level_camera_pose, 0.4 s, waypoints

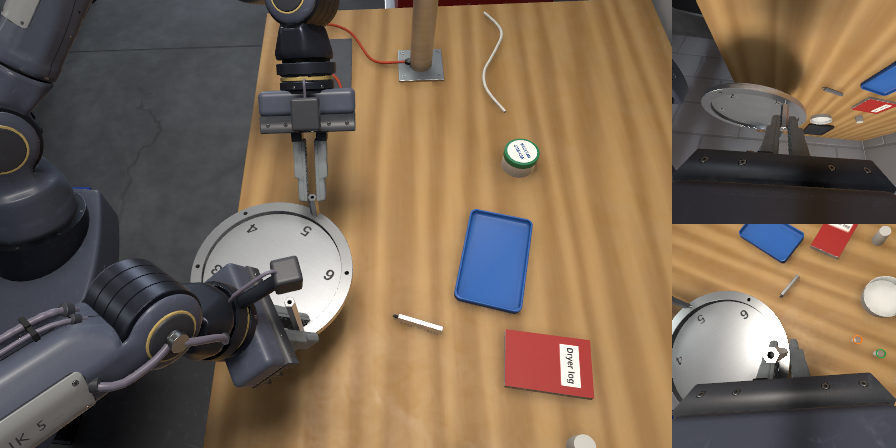R -78 575 218, 44 86 25, 42 5 -91, 14. L -66 545 389, -1 73 -68, 100 1 -1, 10. Camera 1547, -6 85 53, 100 7 0
R481644304544586525542505409014 L483636347499573432600501499010

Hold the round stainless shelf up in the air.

R480643304543586526542506410000 L485636347470573439590501457000
